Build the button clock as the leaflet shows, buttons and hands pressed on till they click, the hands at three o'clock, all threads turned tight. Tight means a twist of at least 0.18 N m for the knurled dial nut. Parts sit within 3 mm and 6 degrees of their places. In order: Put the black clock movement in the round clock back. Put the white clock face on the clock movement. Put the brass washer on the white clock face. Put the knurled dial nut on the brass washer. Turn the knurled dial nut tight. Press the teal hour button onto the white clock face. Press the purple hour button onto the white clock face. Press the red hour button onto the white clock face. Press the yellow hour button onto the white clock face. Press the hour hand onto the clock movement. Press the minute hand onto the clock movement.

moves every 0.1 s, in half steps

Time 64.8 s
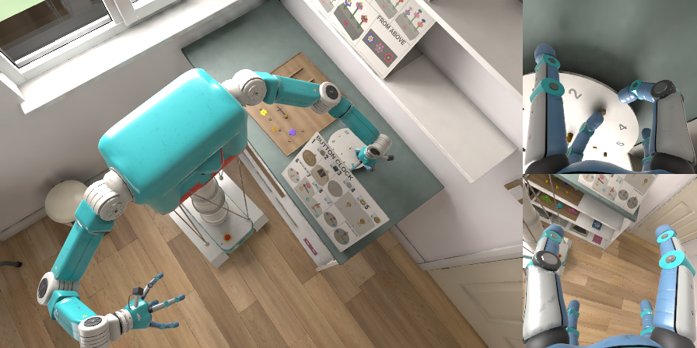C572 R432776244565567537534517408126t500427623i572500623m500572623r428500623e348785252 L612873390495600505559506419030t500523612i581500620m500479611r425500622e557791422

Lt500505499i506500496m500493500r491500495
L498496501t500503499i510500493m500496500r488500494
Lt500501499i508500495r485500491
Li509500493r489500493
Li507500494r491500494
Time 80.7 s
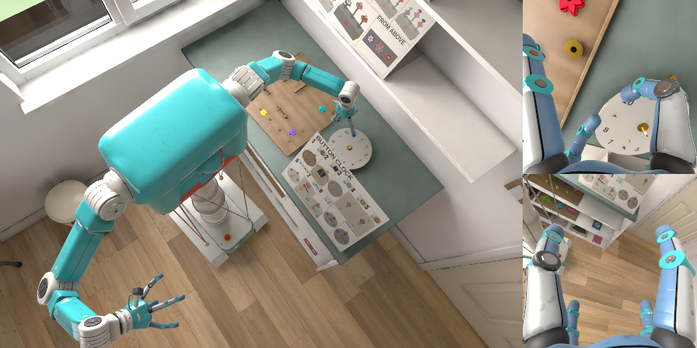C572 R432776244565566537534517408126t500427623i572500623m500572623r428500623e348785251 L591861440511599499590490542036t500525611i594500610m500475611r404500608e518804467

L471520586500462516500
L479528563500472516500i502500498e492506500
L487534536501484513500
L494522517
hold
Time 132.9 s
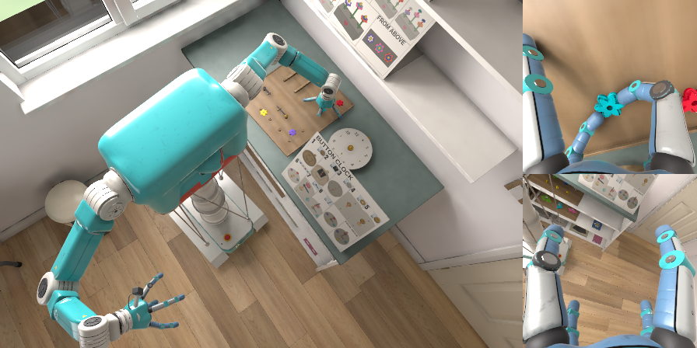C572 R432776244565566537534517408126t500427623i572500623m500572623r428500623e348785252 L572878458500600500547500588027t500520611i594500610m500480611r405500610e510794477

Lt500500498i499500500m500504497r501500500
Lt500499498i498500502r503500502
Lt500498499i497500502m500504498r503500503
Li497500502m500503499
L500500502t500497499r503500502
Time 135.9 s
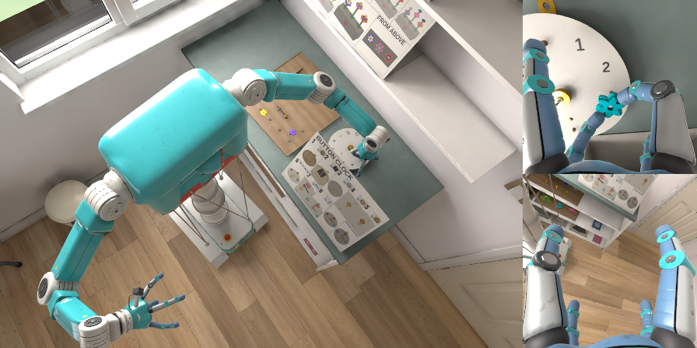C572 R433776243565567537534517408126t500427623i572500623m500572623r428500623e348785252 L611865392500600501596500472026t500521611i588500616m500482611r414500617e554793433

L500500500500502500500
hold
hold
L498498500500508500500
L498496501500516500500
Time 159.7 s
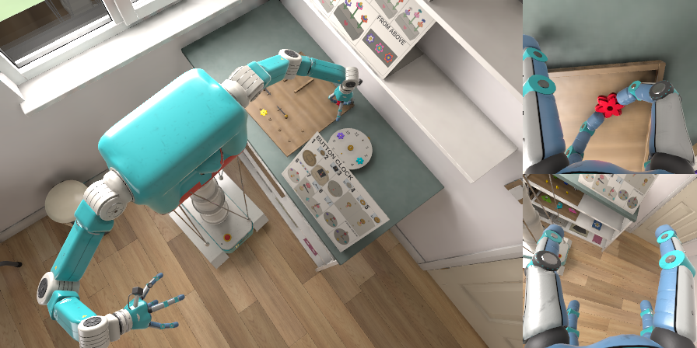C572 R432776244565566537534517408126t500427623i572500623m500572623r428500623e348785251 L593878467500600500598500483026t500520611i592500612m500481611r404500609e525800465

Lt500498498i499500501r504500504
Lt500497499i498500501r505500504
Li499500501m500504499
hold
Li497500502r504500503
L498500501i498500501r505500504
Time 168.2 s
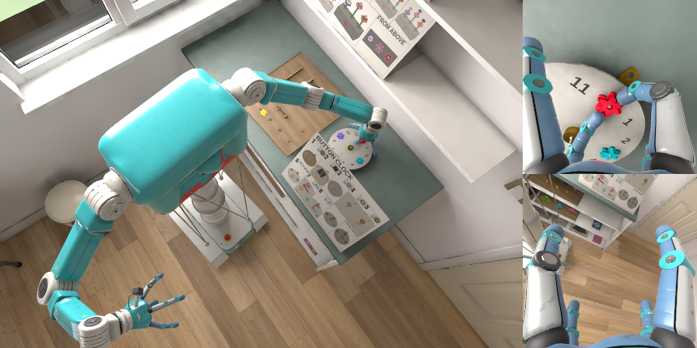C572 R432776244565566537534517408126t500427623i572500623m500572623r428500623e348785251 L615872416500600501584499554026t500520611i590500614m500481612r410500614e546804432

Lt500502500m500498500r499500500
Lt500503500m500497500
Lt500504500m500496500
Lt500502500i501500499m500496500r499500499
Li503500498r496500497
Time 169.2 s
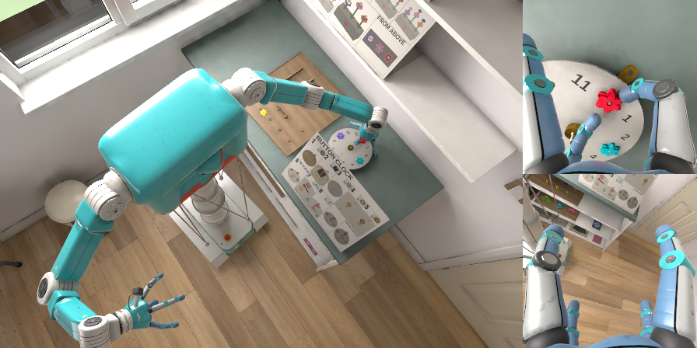C572 R432776244565567537534517408126t500427623i572500623m500572623r428500623e348785251 L615870416500600501584499554034t500524611i594500611m500476612r405500610e546804432

L500492502i503500497
Li503500497
hold
Li503500497
Li502500498
Lt500492500m500509500
Lt500498499m500505498
Lt500491495i500500499m500515491r503500503
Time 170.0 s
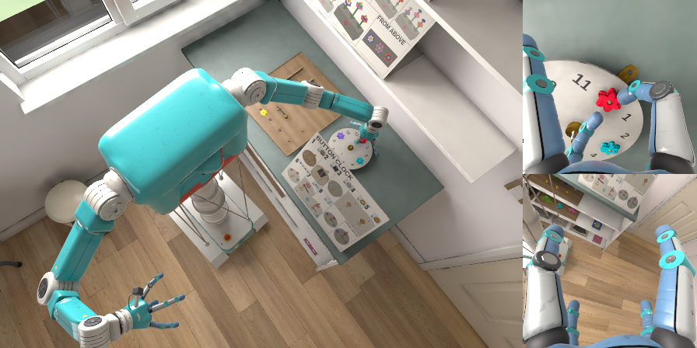C572 R432776244565567537534517408126t500427623i572500623m500572623r428500623e348785251 L615870416500600501584499554026t500519611i594500611m500480612r404500609e546804433

Lt500497500i503500498m500506500r500500499
Lt500498501m500503502
Lt500499503m500500504r499500499
Lt500497501
Lt500494496i501500499m500510493r499500499
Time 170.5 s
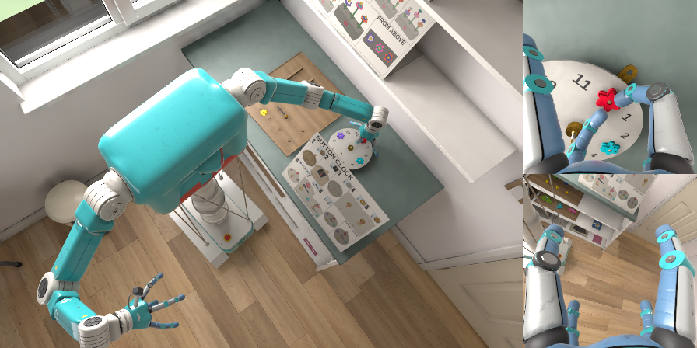C572 R432776244565567537534517408126t500427623i572500623m500572623r428500623e348785251 L615870416500600501584499554016t500515611i594500610m500486611r406500611e546804433

Lt500498500i502500498m500501500r498500498
Li503500498m500499501r497500497
L498500500r497500497
L498506500
L500508502i501500499r498500498
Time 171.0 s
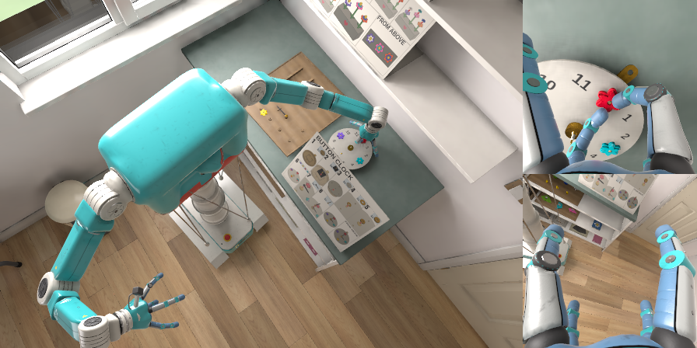C572 R432776244565567537534517408126t500427623i572500623m500572623r428500623e348785251 L615871416500600501584500554012t500513611i596500609m500488611r406500611e546804432

L500508500
L500508500
L498510500r498500498
L498510500
hold
Lt500501502r498500498
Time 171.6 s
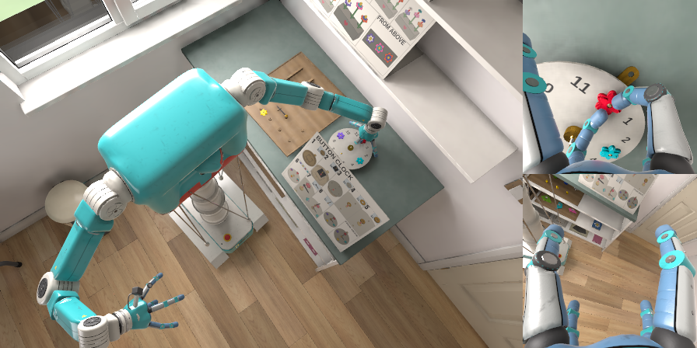C572 R432776244565566537534517408126t500427623i572500623m500572623r428500623e348785252 L615872416500600501584499554012t500513610i596500608m500487610r408500612e546804432

Lt500500501m500501500r496500497
Lt500498499i496500503m500505498r498500498
L500498500i497500503m500504498
L500480500t500501501i499500501m500500499r497500497
L500462502t500510502i502500499m500491502r498500498
L493456502t500515503i502500498m500485503e494500515
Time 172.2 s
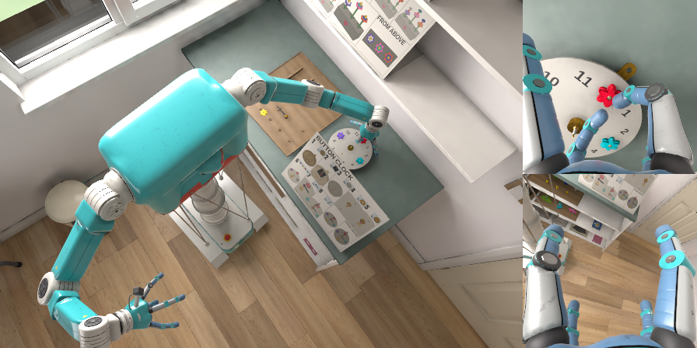C572 R433776244565567537534517408126t500427623i572500623m500572623r428500623e348785251 L615867416500600501584499554018t500516611i595500610m500485610r409500613e546804434

L477456511505498495500m500487502
L454458522511494488500t500507500
L433460538515492481500t500502499
L417462546520490476500e424500601
L408468548522488476500e430476605
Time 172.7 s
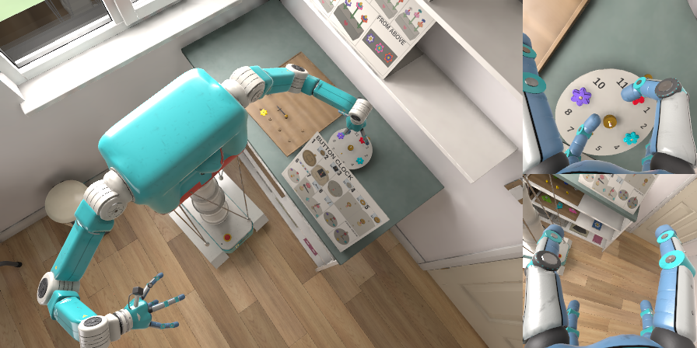C572 R432776244565567537534517408126t500427623i572500623m500572623r428500623e348785251 L599856425516597516578478558038t500526611i596500608m500475611r410500614e531806452

L408474550519488482500e431472590
L413478555513488489500e436468577
L416482560509488496500e440460572
L419486565506488501500e438462561
L422490570505488503500
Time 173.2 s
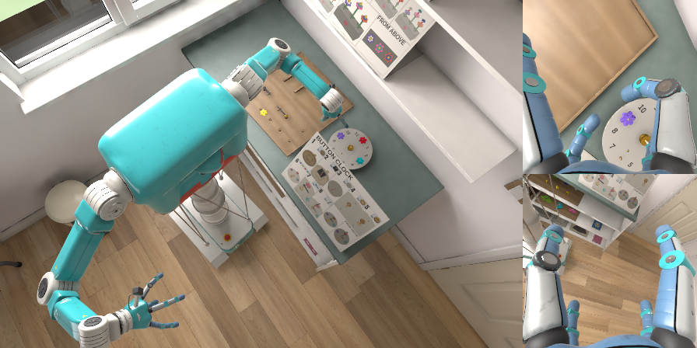C572 R432775244565567537534517408126t500427623i572500623m500572623r428500623e348785251 L575852442520594528569466564038t500526611i596500608m500475611r410500614e513797474

L423494574505486505500
L427498575504486507500
L425500573502486507500
L420502567502484507500
L411506555502484507500e410490514
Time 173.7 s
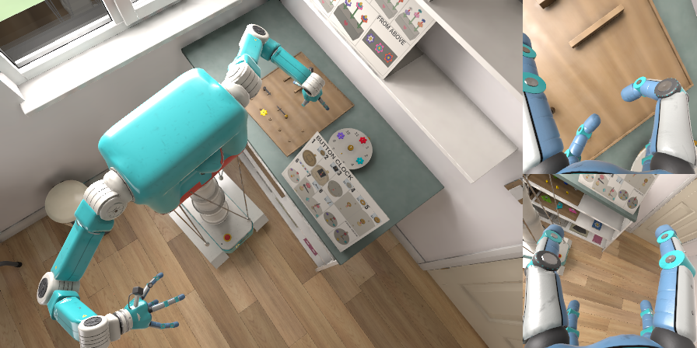C572 R432775244565567537534517408126t500427623i572500623m500572623r428500623e348785251 L553852461510594533561468572038t500526611i596500608m500475611r410500614e492790484

L403512536499484506500e404498504
L400516515495482505500
L400518495490482506500
L402520481485484505500
L403522469478486505500
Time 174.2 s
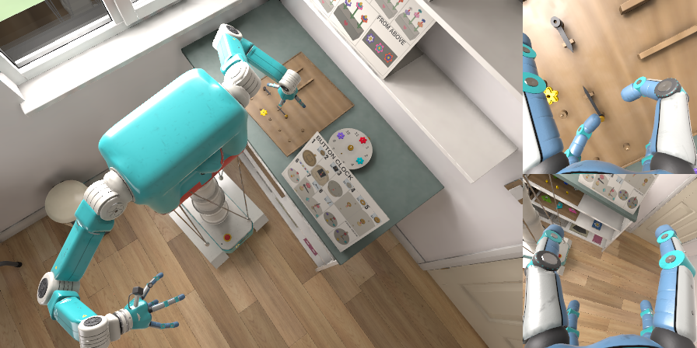C572 R432775244565567537534517408126t500427623i572500623m500572623r428500623e348785251 L525857461501597524550478584038t500526611i596500608m500475611r410500614e466788483

L406524463474486504500
L410528464471486501500e400496454
L419532468473486500500e389520422
L438534477480488499500e406534412
L458530488488492499500e440526432
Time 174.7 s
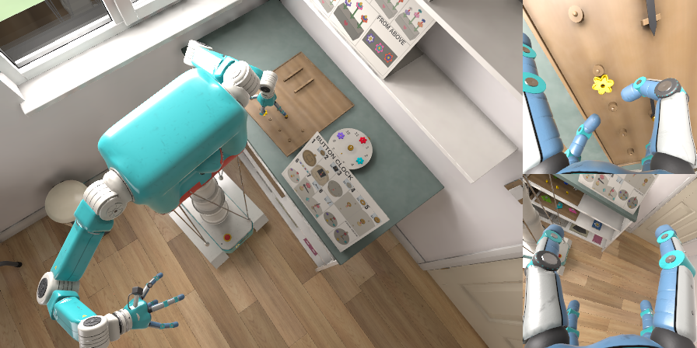C572 R432776244565566537534517408126t500427623i572500623m500572623r428500623e348785252 L504866452499600502539499592038t500526611i596500608m500475611r410500614e438791467

L481516495e473512467
hold
hold
L500498500500500500500
L500504500
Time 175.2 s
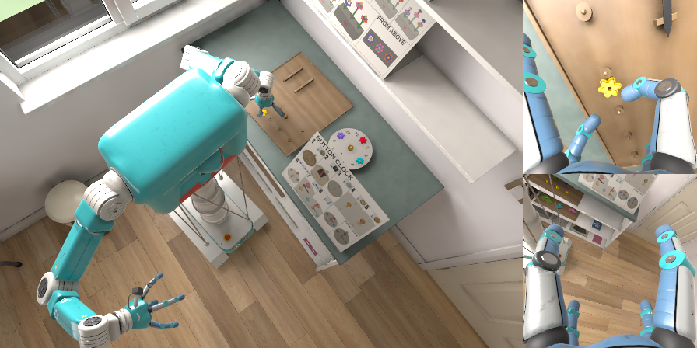C572 R432775244565566537534517408126t500427623i572500623m500572623r428500623e348785252 L503868452499600501539500592038t500526611i596500608m500475611r410500614e435792462

L500520502498500500500
L499530504
L500532502
L500528500
L500522500
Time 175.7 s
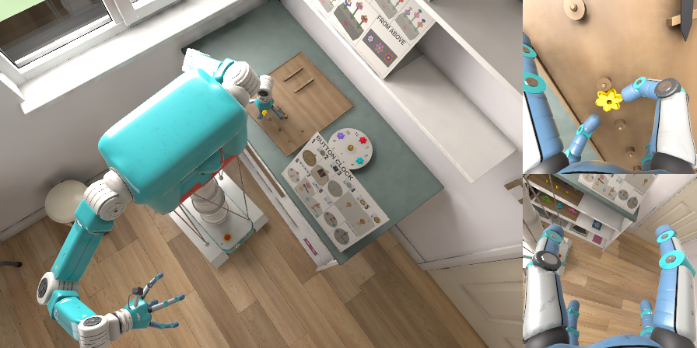C572 R432775244565566537534517408126t500427623i572500623m500572623r428500623e348785252 L503876452499600500539500592038t500526611i596500608m500475611r410500614e436795461

L500516500
L500510500500498498500
L500506500
L500502500500500500500r496500497
Lr495500496
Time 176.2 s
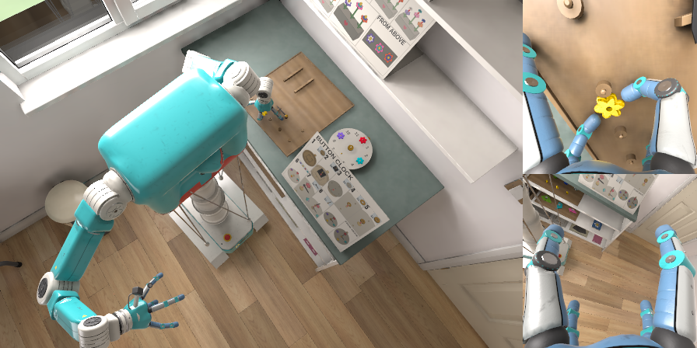C572 R432776244565566537534517408126t500427623i572500623m500572623r428500623e348785252 L503878453500600500539500592038t500526611i596500608m500475611r408500613e436797460

Lr495500496
Lr495500496
Lt500497500m500502500
Lt500495500m500505500r499500499
hold
Lt500496500m500505500
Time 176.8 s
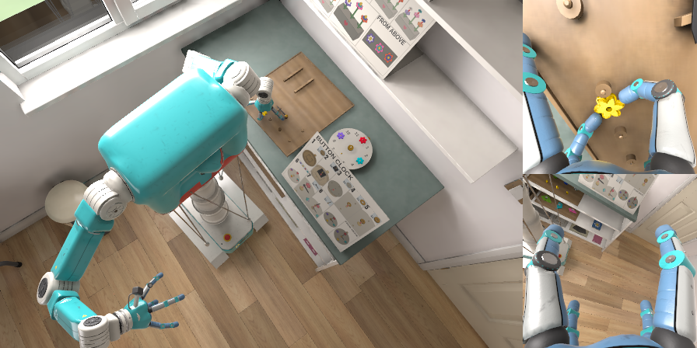C572 R432775244565566537534517408126t500427623i572500623m500572623r428500623e348785252 L503878453500600500539500592031t500522611i596500608m500478611r405500610e436797460

Lt500497500m500505500
Lt500497500m500505500
Lt500499500m500501500
Lt500500499i499500501m500503498r499500499
Lt500499498i495500504m500504497r502500501
Lt500497498m500505497r503500503
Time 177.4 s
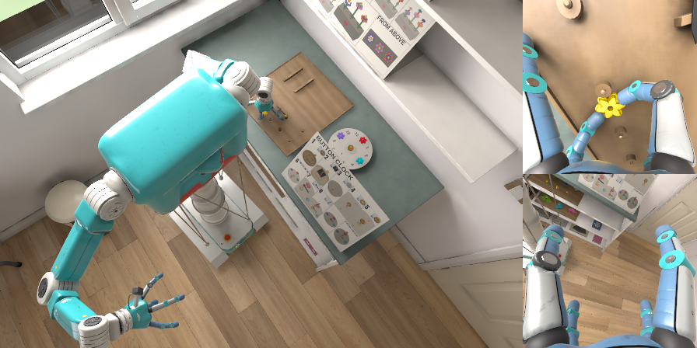C572 R432775244565566537534517408126t500427623i572500623m500572623r428500623e348785252 L503878453500600500539500592026t500521611i594500610m500481611r407500612e436797460

Li495500504r504500503
Li495500504m500504499
Li495500504r503500502
Li495500504m500505498r504500503
L500490500i495500504r505500504
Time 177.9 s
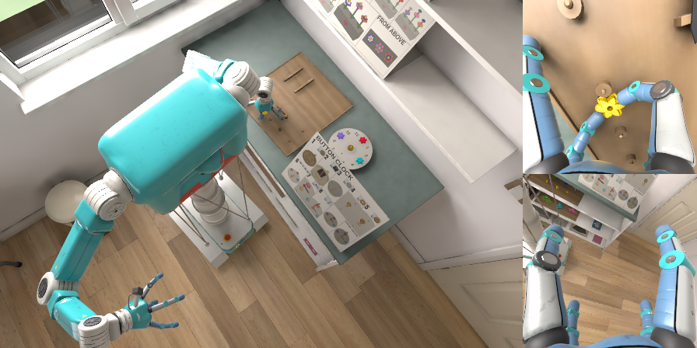C572 R432776244565566537534517408126t500427623i572500623m500572623r428500623e348785252 L503878452500600500539500592026t500520611i591500613m500481611r410500613e436797460

L500478500
L502460499i496500503r503500502
L505444497500502500500r499500499
L518428500502504500500e499496504
L536416503504506499500r501500500e510522492
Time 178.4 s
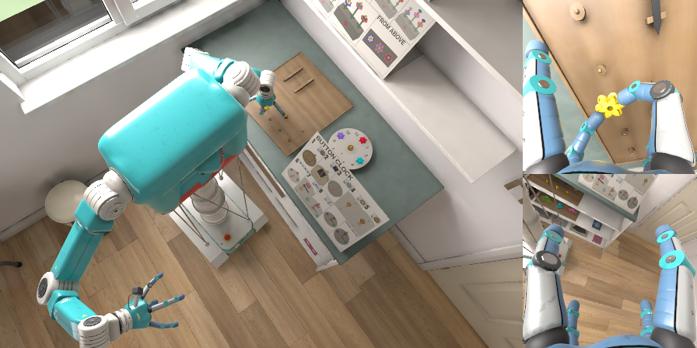C572 R432775244565566537534517408126t500427623i572500623m500572623r428500623e348785252 L506863452500600501540499592026t500520611i586500617m500481611r412500615e435794462

L556418507509508498500e537530509
L569426512511508496500r503500502
L580432517511508496500r503500502
L584436520512510495500e591502559
L585440516512510495500e595492558
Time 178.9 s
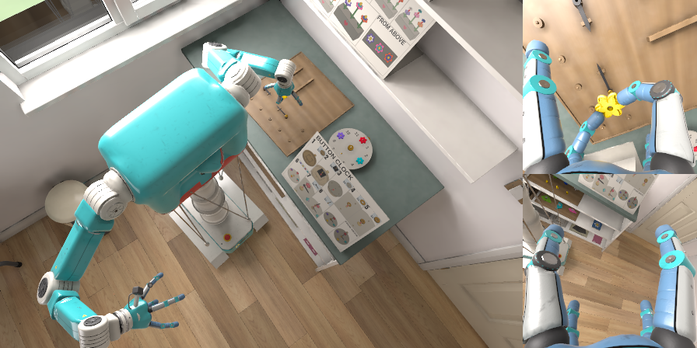C572 R432776244565566537534517408126t500427623i572500623m500572623r428500623e348785252 L526844457505599511548488587026t500520611i586500617m500481611r416500618e453798471

L586440512510510494500
L586442502505512495500
L587446488503514495500e606476538
L584454469501514496500e611462537
L578464447499514496500e612462523
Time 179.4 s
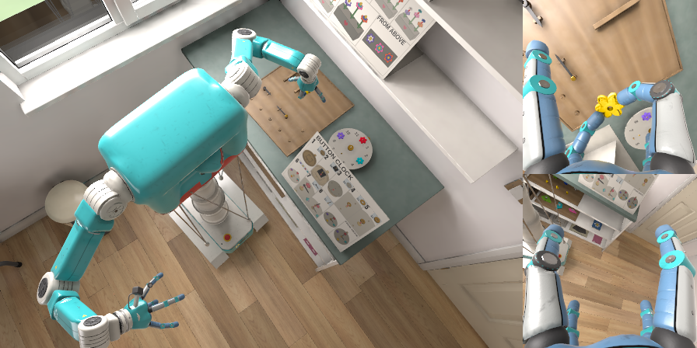C572 R432775244565566537534517408126t500427623i572500623m500572623r428500623e348785252 L550830453510598514557482580026t500520611i586500617m500481611r416500618e482793483

L567476427499516496500e609456516
L553490416499516498500e605456507
L547502408497516497500e601472489
L545514408495516497500e598478478
L544526412494514499500e588496468
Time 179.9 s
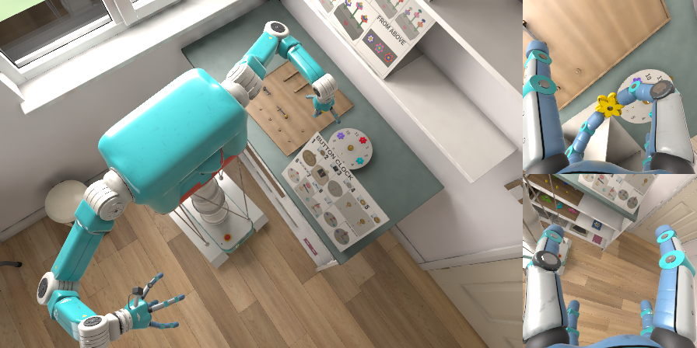C572 R432776244565566536534517408126t500427623i572500623m500572623r428500623e348785252 L565831429515598510568482571026t500520611i586500617m500481611r416500618e511783482

L543536416496514501500
L544548420495514503500
L542558428495514505500
L542564434494514509500
L540570437493514513500
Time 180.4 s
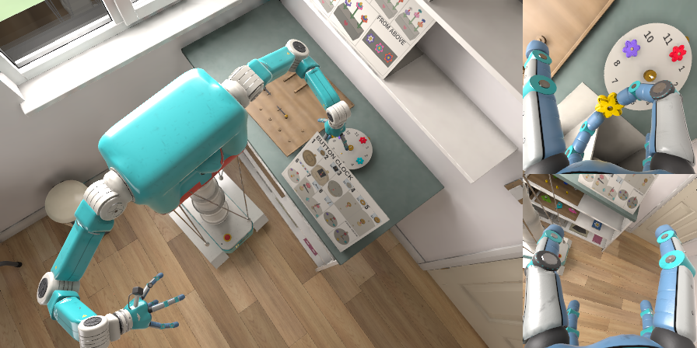C572 R432776244565566536534517408126t500427623i572500623m500572623r428500623e348785252 L577847408510599504578490562026t500520611i586500617m500481611r416500618e530791468

L539574441495514513500
L538574445495512513500
L531566456498510510500
L521556472499508506500
L511532486t500498500
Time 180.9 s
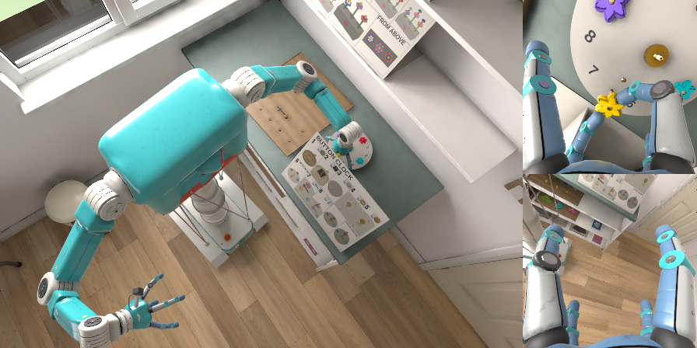C572 R433776244565567537534517408126t500427623i572500623m500572623r428500623e348785252 L585866397500600501584499554026t500520611i586500617m500481611r416500618e538801451

L503510497
hold
hold
L498500501498498500500
L498504501498496500500t500498498i501500499
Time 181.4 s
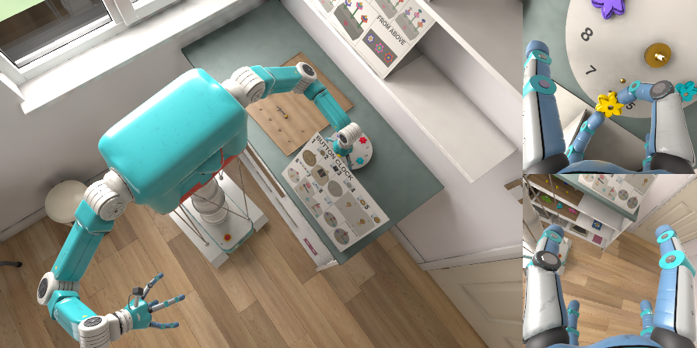C572 R432776244565567537534517408126t500427623i572500623m500572623r428500623e348785252 L585867396500600500583499555025t500521612i586500617m500482611r416500618e538802450

L498514501m500503498r499500499
L498520501i502500499r498500498
L500516502t500499499i501500499m500502498r496500498
L500508502i501500499m500502499r496500497
L500504500i503500498r496500498
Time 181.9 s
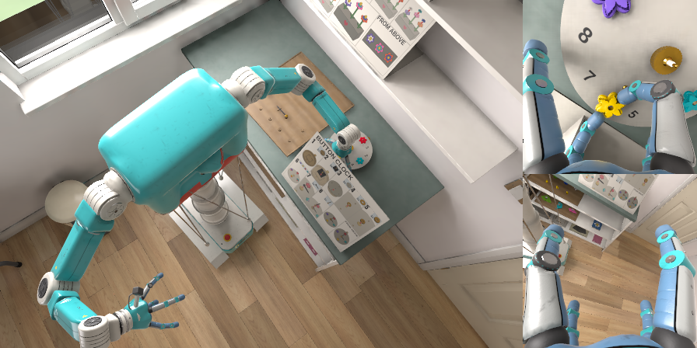C572 R432776244565567537534517408126t500427623i572500623m500572623r428500623e348785251 L585871397500600500583499556026t500521611i587500616m500482611r411500615e537803449

L499506498i503500498r496500497
L500504498r495500496
L500502502t500499500m500501500r497500497
L500500502r501500501
Lt500501500m500499500r503500502
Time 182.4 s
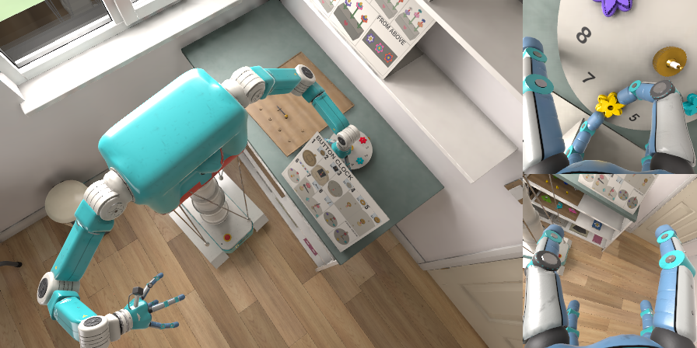C572 R432776244565567537534517408126t500427623i572500623m500572623r428500623e348785252 L585872396501600500583499556026t500521611i590500614m500481611r411500615e537804449

Lt500503500m500498500
Lt500504500m500496500
Lm500496500r499500499
Lt500501500i503500497r495500496
Li505500496m500498500r493500495
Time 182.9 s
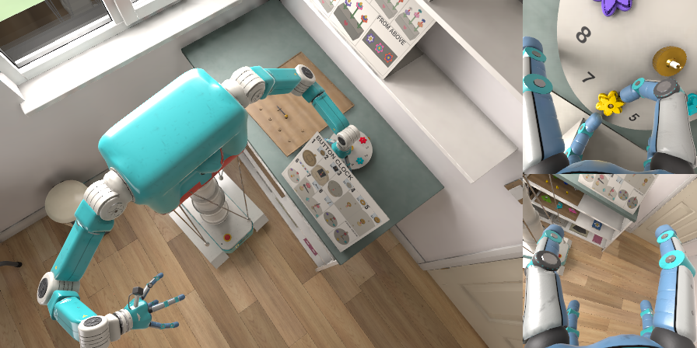C572 R432776244565567537534517408126t500427623i572500623m500572623r428500623e348785252 L585872396501600500583499556034t500524611i591500613m500477611r411500614e537804449

Li505500496r493500495
L500494500i504500496r495500496
L500490500
L500488502i501500499r499500499
L500490502r499500499
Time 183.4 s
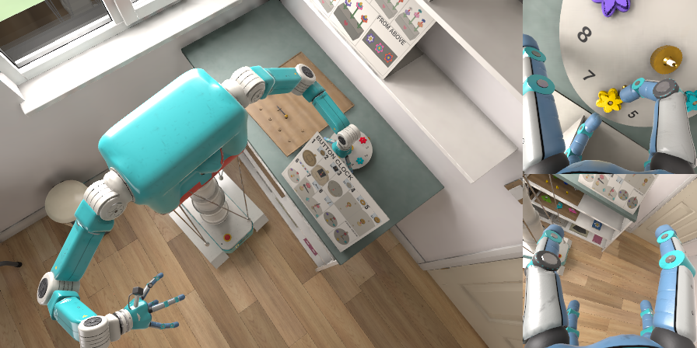C572 R432776244565567537534517408126t500427623i572500623m500572623r428500623e348785252 L585870396501600500583499556034t500524611i593500611m500477611r405500610e537803449

L500492502i502500498
Li503500497r498500498
Li503500497
Li502500498
Lt500495500i503500497m500504500r499500499
Lt500491500m500508500
Lt500494497i502500498m500509495
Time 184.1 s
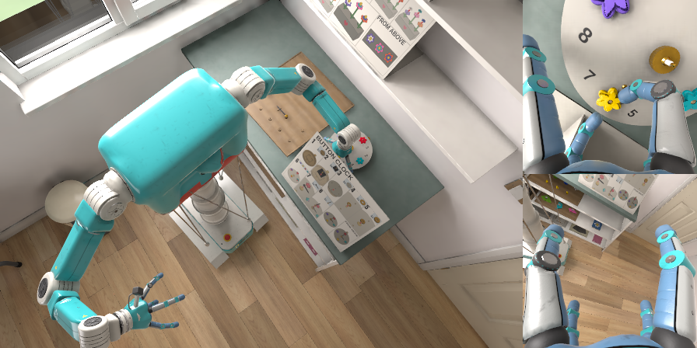C572 R432776244565567537534517408126t500427623i572500623m500572623r428500623e348785252 L585870397501600500583499556028t500520611i593500611m500479611r406500610e537803449

Lt500499500i503500497m500503500r498500498
Lt500497500m500504500
Lt500498501
Lt500497501m500503501
Lt500497498m500506497r498500498
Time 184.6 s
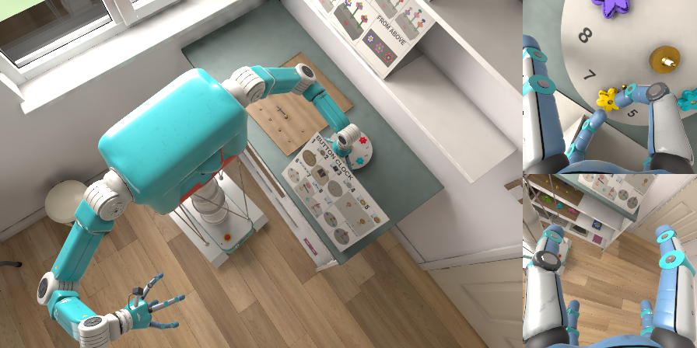C572 R432776244565567537534517408126t500427623i572500623m500572623r428500623e348785252 L585870397501600500583499556017t500515611i592500612m500486611r406500610e537803449

Lt500489492i501500499m500516488r501500500
Lt500497498i504500497m500504497r498500498
L500500500t500494497i502500499m500508495r500500499
L500504500500498498500t500505505i506500495m500491507r497500497
L500510502i503500497
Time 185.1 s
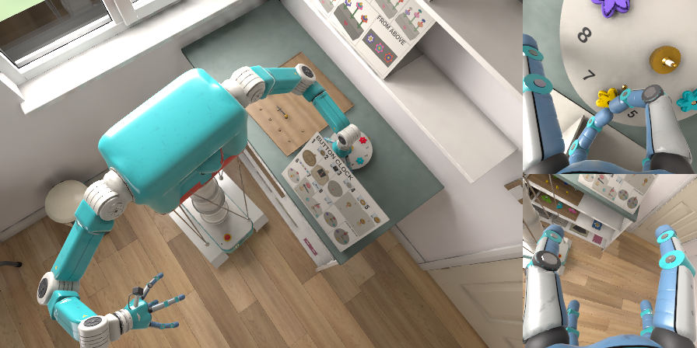C572 R432776244565567537534517408126t500427623i572500623m500572623r428500623e348785252 L585871396501600500583499556000t500509607i594500611m500495605r409500613e537803449

L500510502
L500508500i501500499
L500510500
L500512500t500502502
Lt500503503m500496503
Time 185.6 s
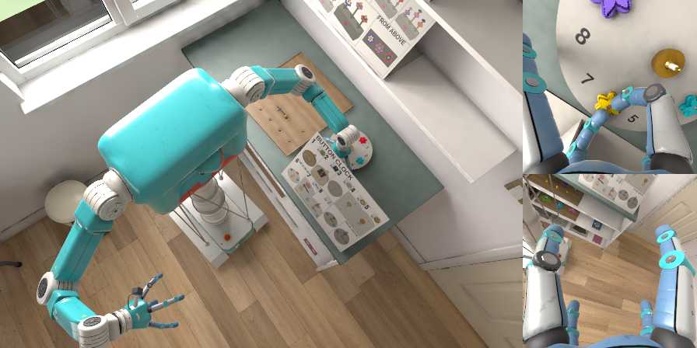C572 R432776244565566537534517408126t500427623i572500623m500572623r428500623e348785252 L585872397502600501582498557009t500511609i597500608m500489609r409500613e537804449

Lm500496504
Lt500503504
Lt500502502i499500501m500499502r495500496
L498506500t500501501i498500502m500501501r497500497
L498492500t500502501i499500501m500499501r497500497
L498474501t500504502m500495502r497500498
L497460503t500506502i501500499m500492502
